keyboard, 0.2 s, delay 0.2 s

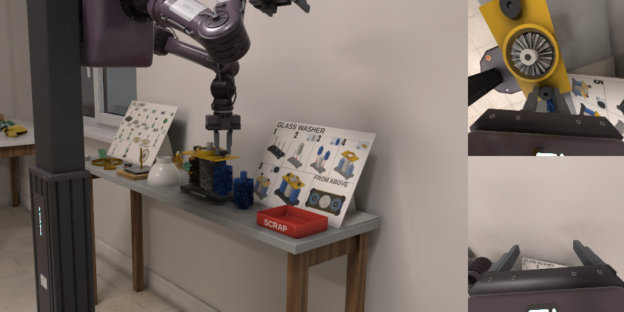R 153 -136 1574, 56 32 76, 81 -5 -58, 110. L -35 308 1757, 0 100 0, 97 0 24, 28. Base. Camera 1221, 0 18 98, 100 -1 0

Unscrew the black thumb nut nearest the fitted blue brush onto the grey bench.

L> d1 q23 x10
